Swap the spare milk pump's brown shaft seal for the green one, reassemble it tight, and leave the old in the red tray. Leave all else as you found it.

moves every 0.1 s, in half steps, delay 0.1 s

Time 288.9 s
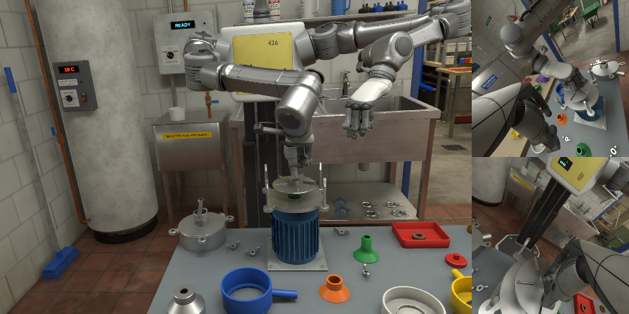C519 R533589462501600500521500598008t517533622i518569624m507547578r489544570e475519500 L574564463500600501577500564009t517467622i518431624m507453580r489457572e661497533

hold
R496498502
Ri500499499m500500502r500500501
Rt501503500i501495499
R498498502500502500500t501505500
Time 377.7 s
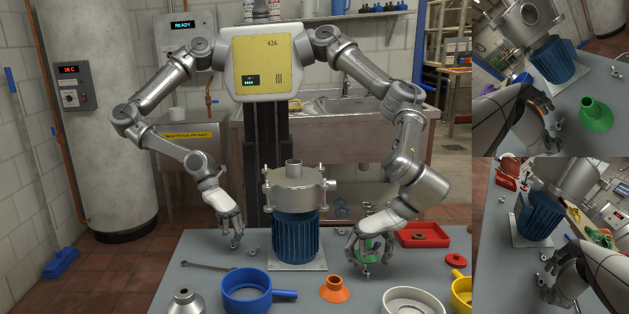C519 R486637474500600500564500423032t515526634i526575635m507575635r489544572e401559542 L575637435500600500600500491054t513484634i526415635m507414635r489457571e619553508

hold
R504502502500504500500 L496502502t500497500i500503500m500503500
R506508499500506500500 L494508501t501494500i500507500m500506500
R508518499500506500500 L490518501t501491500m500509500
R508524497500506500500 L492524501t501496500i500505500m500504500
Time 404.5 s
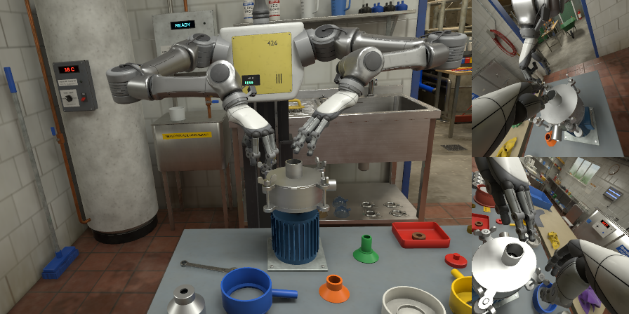C519 R509574453500600500560500420032t515526634i525575635m507575635r489543571e415526514 L555572470500600500588500547037t530399605i528352611m505340616r481356616e655519524

Lt498514502i490539525m499540520r501527516
Lt496530494i491576529m500594508r504573513
Lt494545484i494580516m502601467r507600476
Lt495538484i500560500m503566448r507575448
Lt498520486i501529497r504531450
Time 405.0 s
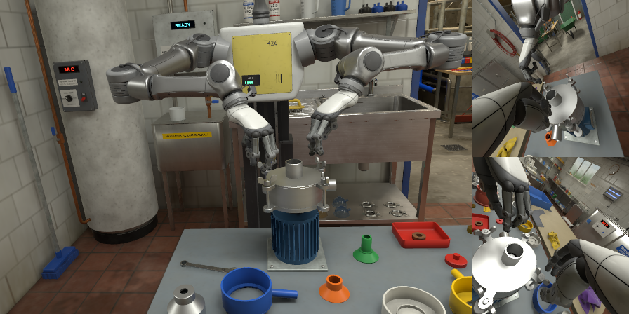C519 R509574453500600500560500420032t515526634i525575635m507575635r489543571e415526514 L555572470500600500588500547000t525429603i517414639m504432622r486426623e655519524

Lt499507494m501503488
Li499499500m500501494r500500492
Lt500502499i500502499
Rt501509500i501512501m500506502r500500502 Lt500502499i500504499
Rt506536494i503538497m500528504r500499517 Lt500502499
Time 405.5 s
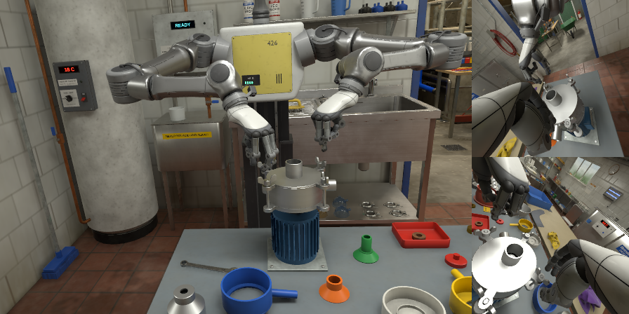C519 R509574453500600500560500420032t515526634i525575635m507575635r489543571e415526514 L555572470500600500588500547000t523450589i518445635m506453581r489457572e655519524

Rt511559482i503560485m499562496r497527551 Lt500501498i500501500
Rt513564469i502561472m498576478r493582550 Li500501500
Rt510546470i500535479m498552477r493605518
Rt505521484i500515487m498523483r495585481
Rt501505496i500506494m499509491r499530485
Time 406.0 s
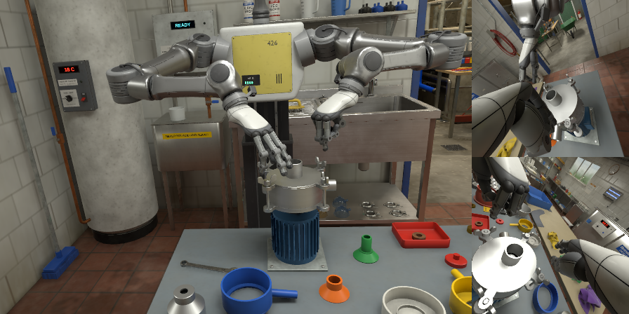C519 R509574453500600500560500420038t528596609i529647613m506654621r483617629e415526514 L555572470500600500588500547000t523452587i519449634m506453580r489457571e655519524

Rt500499500i496493507m499498502r500506495
Rt498488500i490461525m499457520r501473516
Rt496469494i490425529m500405506r504427513
Rt494453486i495416515m502399466r507401476
Rt495458484i500440501m503436446r506425448
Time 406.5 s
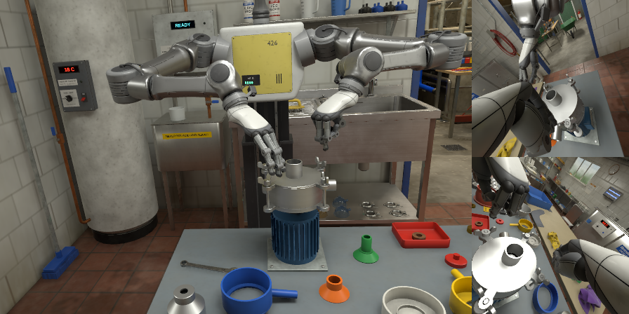C519 R509574453500600500560500420004t528591603i519613634m504611635r483618628e415526514 L555572470500600500588500547000t523452587i519449634m506453580r489457571e655519524

Rt498480485i502467496r504469450
Rt499493493i501489497m501497486
Rt500497498i500497499m500500496r500500492
R498500502500498500500t500498498i500497499 L498500504500498500500
R503504506500496500500i500499500 L503506512500490500500
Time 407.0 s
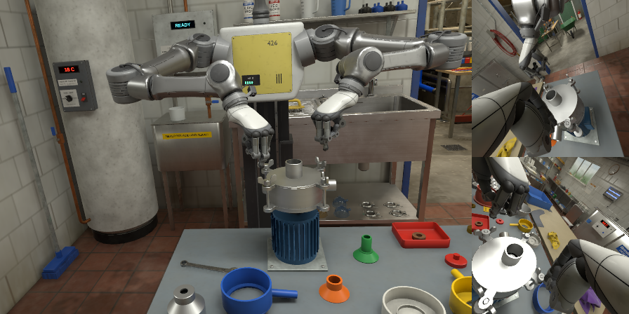C519 R509574453500600500560500420000t522548589i519553635m507547581r489543573e415526514 L555572470500600500588500547000t523452587i519449634m506453580r489457571e655519524

R505510508500494500500t500500498 L508514519500482500500
R507518509500494498500 L510526525500474500500
R507526509500494498500 L510534525500472500500
R505528508500496500500 L506536518500480500500
R500526504 L501532508
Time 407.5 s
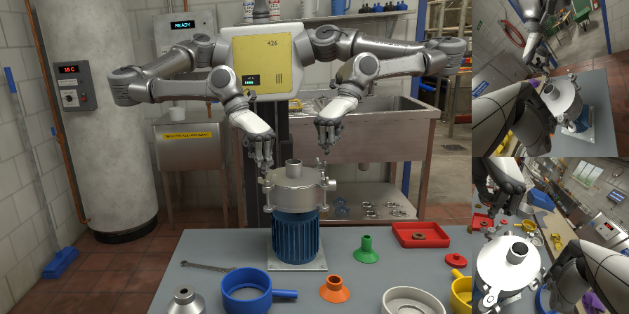C519 R511578454500600500563500423000t522548587i519552635m506547580r489543571e415528515 L557577474500600500579500561000t523452587i519449634m506453580r489457571e657524528

R498518502 L498524504
R498512502 L498516504
R498504502
hold
hold
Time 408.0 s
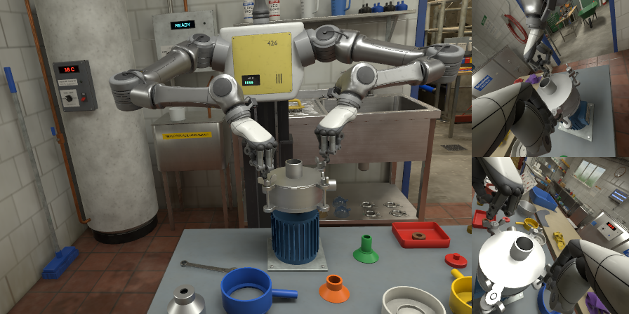C519 R511582454500600500564500423000t522548587i519552635m506547580r489543571e416531515 L558583475500600500577500564000t523452587i519449634m506453580r489457571e657529529

R512498503 L501498488
R526498500 L500498474
R535500487 L489498465
R532500473 L475498466500498500500
R512498459 L458500482
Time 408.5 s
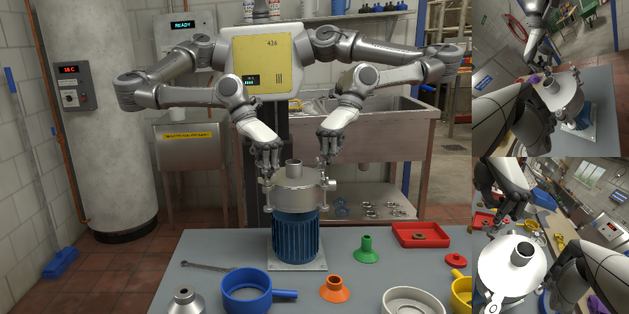C519 R516583453500600500564500423000t522548587i519551634m506547580r489543571e420532513 L557582471500600500577500564000t523452587i519449634m506453580r489457571e656529527

R489496453i499503501 L446498501i500498501
R464498461 L450498527i500497501
R448498481 L466498547i499496501
R443498509i499503501 L493498557
R453496535i500501500 L519498554i499499500
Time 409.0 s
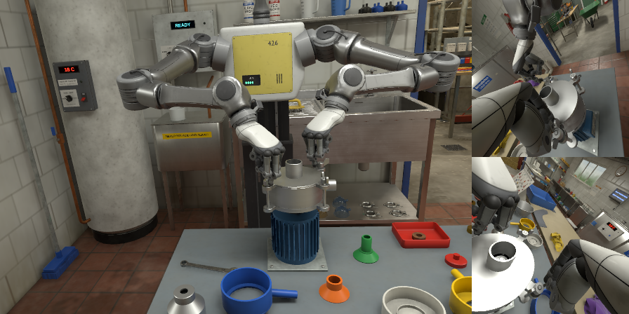C519 R513583443500600500564500423000t522548587i518552635m506547580r489543571e422530512 L548583472500600500577500564000t522452587i519447635m506453580r489457571e649534521

R477498552e466498519 L541496534i500499500
R501498556i500499500 L551498511i500503499
R530500545 L548500479
R549500525502498500500i500496499 L536500454i500507498e506472497
R556502499 L511500445i501505499
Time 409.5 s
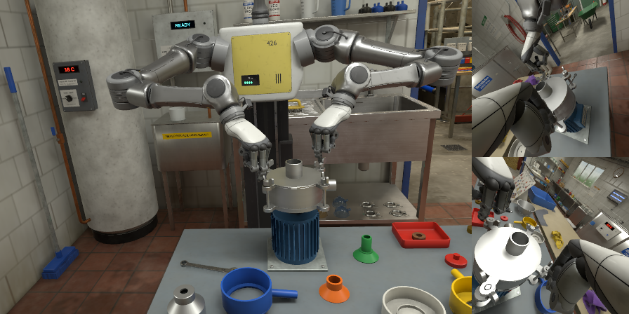C519 R508582453500600499563499423000t522548587i517559636m506547580r489543571e414531516 L556583478500600500577500564000t522452587i518443636m506453580r489457571e657530529

R550500475i500496499 L485500447i500504499
R526498455i500499499 L461500466i500502499
R499498448 L445498491i499497501
R470498457i499504501 L446498521i499496502
R450498477i499505502 L460496544i499494502
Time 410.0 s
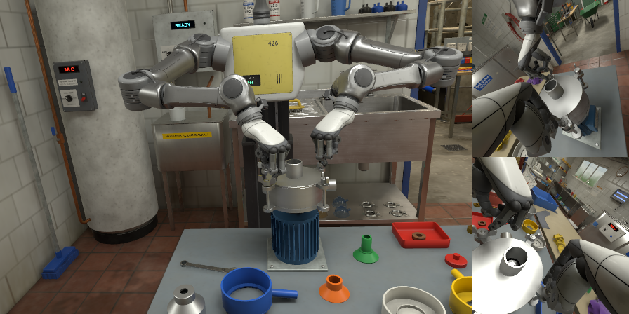C519 R518583447500600501564501424000t522548587i520546632m506547580r489543571e424531511 L552583468500600501577500564000t522452587i520456631m506453580r489457571e651531522

R442496503i499506502 L485496558i499495502
R449496529i499505502 L511498557i499496501
R471498549i500499500 L538500539i499496501
R495500557i501495498 L552498515i500499500
R527500548i502490497e504506500 L549498485
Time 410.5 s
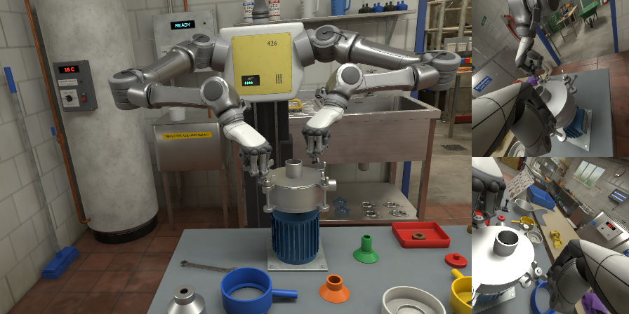C519 R507582448500600500564500423000t522548587i517559636m506547580r489543571e415530515 L551583478500600500577500564000t522452587i518445635m506453580r489457571e654533526

R545500532i502489496 L539500462
R555500505i501493498 L513500449
R552502481i500498499 L489500447i499496501
R530500459 L462498463i499496501
R505498449 L446498485
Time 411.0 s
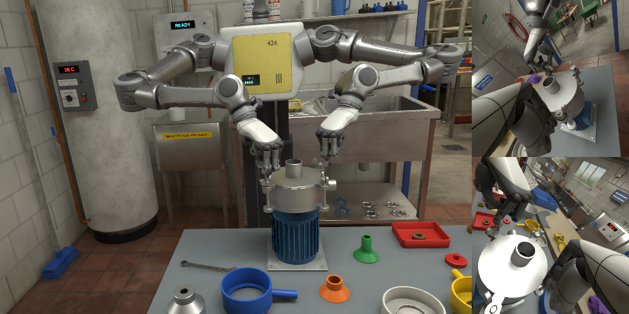C519 R516583453500600500564500423000t522548587i520544632m506547580r489543571e421532513 L557583470500600500577500564000t522453587i519451633m506453580r489457571e655529527

R474498454i499505502 L445498515
R453498470i499506503 L455498538
R443498495 L481498556i499495502
R446498523 L506498560i499494502
R464498546i500498499 L532498545
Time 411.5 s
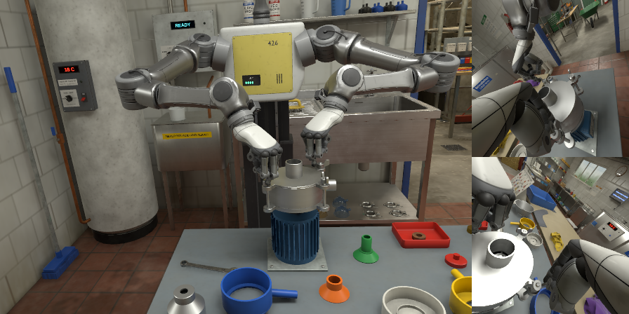C519 R512583443500600501564500423000t522548587i519550634m506547580r489543571e421530512 L548583473500600500577500564000t522453587i518448635m506453580r489457571e650534522

R487498557i500496498e471500517 L548498522i500501500
R519498550 L549498491i500501500
R540500536i500497498 L541500468i500502499
R549500511i500498499 L521500452i500503499e495478486
R547502489i500499500 L501500450i500504499e481492474
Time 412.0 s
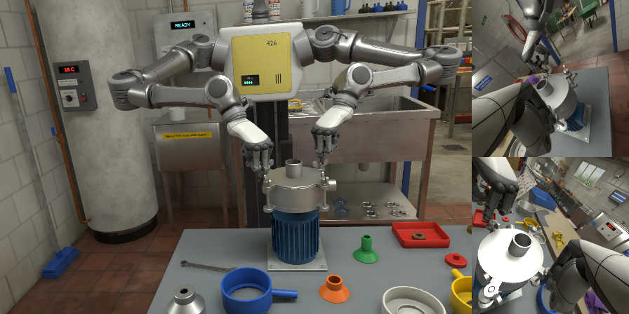C519 R510583454500600500564500423000t522548587i519548633m506547580r489543571e415531515 L556583477499600500577500564000t522452587i518444636m506453580r489457571e657530529

R532500475 L480498464
R515500472i500499500 L472498479i499498501
R504498480 L477498490i499495502
Ri499504502 Li497488504
L488498497
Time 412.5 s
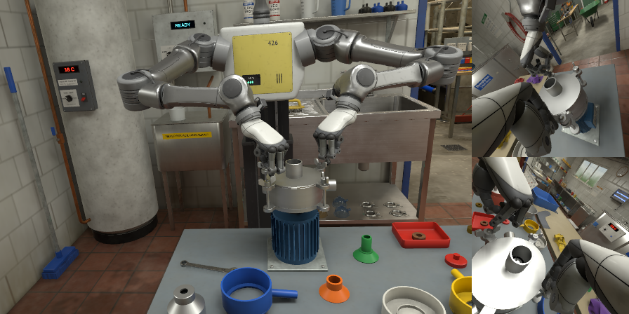C519 R518583450500600501565501424000t522547587i521537627m506547580r489543571e423531511 L555583469500600500577500564000t522454587i520458631m506453580r489457571e654530525

Ri499506503 Li497486505
Ri498508504 Li497486505
Ri498509505 Li497485505
Ri498511505
R493500491i498511506 L486498497
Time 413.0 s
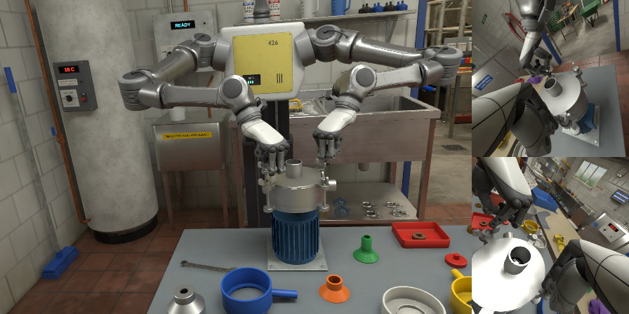C519 R518583450500600500564500424000t522547587i522536627m506547580r489543571e423531511 L555583469500600500577500564000t522453587i520458630m506453580r489457571e653530524

R493500485i498512506 L484498498i496481507
R492500483i497513507 Li496479507
R488500483 L486500497i496479506
R489500485i497513506 Li496481506
Li496480505
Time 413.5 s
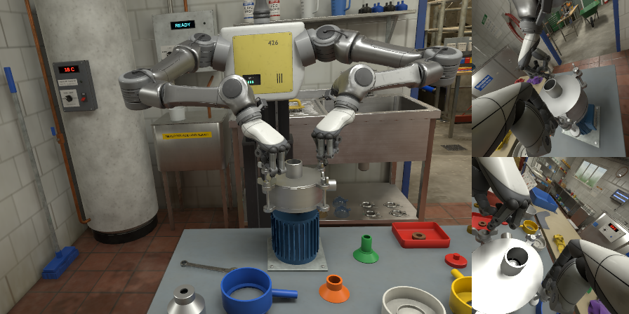C519 R518583448500600501565500424000t522547587i521538628m506547580r489543571e423531511 L554583469500600500577500564000t522453587i520455632m506453580r489457571e653530524

Li496479505
Ri497514506 Li495475507
Ri497515507 Li495473508
Ri496517507 Li495473507
R487500489i496518507 Li495475506
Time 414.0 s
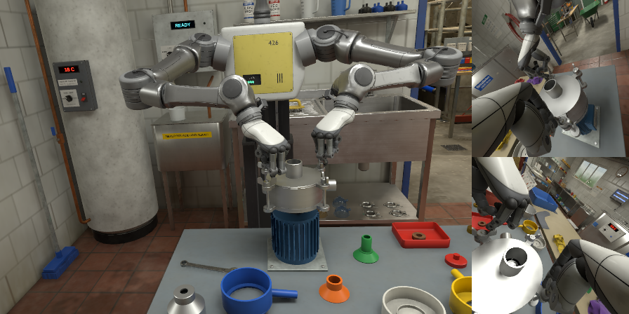C519 R518583448500600501564500424000t522547587i521538628m506547580r489543571e424531511 L554583469500600500577500564000t522452587i520454632m506453580r489457571e652530523

R487502487i496518507 L487502495
R485502485i496518508
hold
R485502485
Li496476505
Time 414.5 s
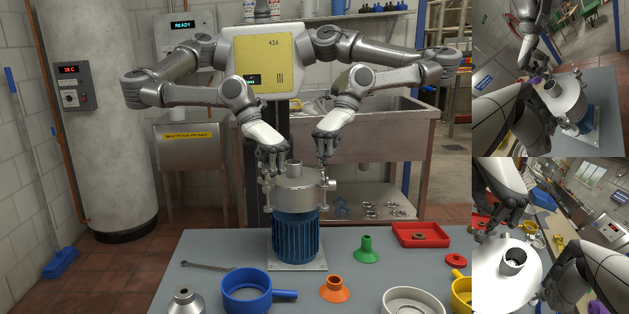C519 R518583448500600501565500424000t522548587i521539628m506547580r489543571e423531511 L554583469500600500577500564000t522453587i519452633m506453580r489457571e652530523

hold
Li495475505
R487502489 L487502495
R490502497i496518508 L498502498i495474505
R493502509i496518508 L508502501
R494502517i496518507 L513502509i495474505
